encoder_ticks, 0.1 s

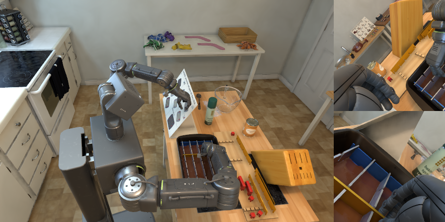R joints 91 22 -114 90 103 -23 -15, 513 55 951, 2 12 -99, 28 95 12, 1, tips 13 33 105, 20 46 106, 6 47 105, -9 36 47, -18 35 43. L joints 139 74 -121 130 90 -59 32, 442 228 1173, 5 -3 -100, -90 43 -6, 9, tips 13 -29 104, 20 -50 106, 5 -50 105, -8 -33 55, -18 -33 50. Torso joints 778. Base. Camera 41 -575 1894, 27 72 -64, 94 -33 3
3086,2296,748,3074,3223,1788,1882,1,13,33,105,20,46,106,6,47,105,-9,36,47,-18,35,43,3633,2895,667,3526,3067,1375,2417,9,13,-29,104,20,-50,106,5,-50,105,-8,-33,55,-18,-33,50,778,0,0,2048

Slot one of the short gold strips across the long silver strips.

3085,2296,748,3073,3223,1789,1881,3,13,32,104,20,49,105,6,49,105,-9,36,46,-18,35,43,3633,2895,667,3526,3067,1375,2417,9,13,-28,104,20,-50,106,5,-50,105,-8,-34,55,-18,-33,49,778,0,0,2048
